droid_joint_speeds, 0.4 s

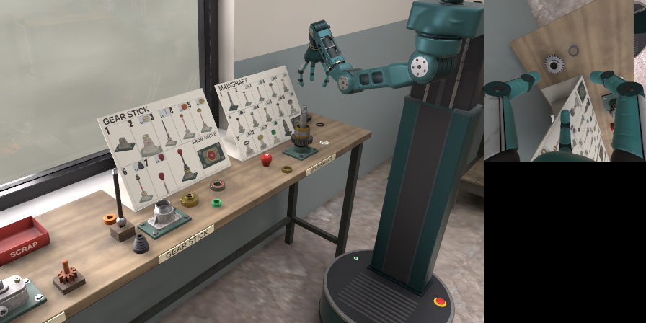R joints 106 61 72 -22 -98 -155, -124 -551 200, 0 1 -100, 78 62 1, 90, tips 0 -53 152, 46 27 152, -47 27 152. Torso joints 582. Base. Camera 1414 449 739, -65 -60 -46, -68 73 2

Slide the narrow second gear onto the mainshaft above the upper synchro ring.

[0.06, -0.06, -0.59, 0.01, 0.61, 0.23, 0.39, 0.000, 0.000, 0.000, 0.000, 0.000, 0.000, 0.000, 0.000, 0.000, 0.000, 0.000, 0.000, 0.000]
